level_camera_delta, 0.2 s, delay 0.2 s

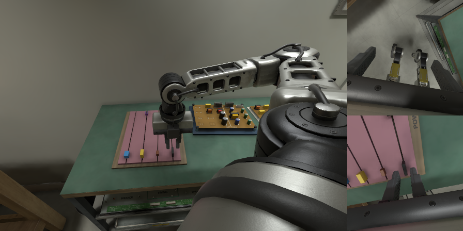R -3 390 322, 0 100 0, 100 0 7, 21. L -339 252 51, 0 100 0, 64 0 77, 110. Base. Head -50 40. Camera 1275, 0 64 77, 100 0 0

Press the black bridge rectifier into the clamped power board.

R500502499499500501500 L500500500 B500500500
